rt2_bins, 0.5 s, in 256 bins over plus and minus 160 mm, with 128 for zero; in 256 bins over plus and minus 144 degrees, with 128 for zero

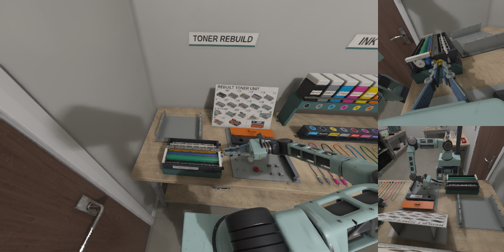R 416 -40 962, 0 96 -28, 100 0 0, 11. Base. Camera 1 142 1560, 71 6 -70, 8 -100 0

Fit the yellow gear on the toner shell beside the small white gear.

0 129 130 129 128 128 128 240 128 128 128
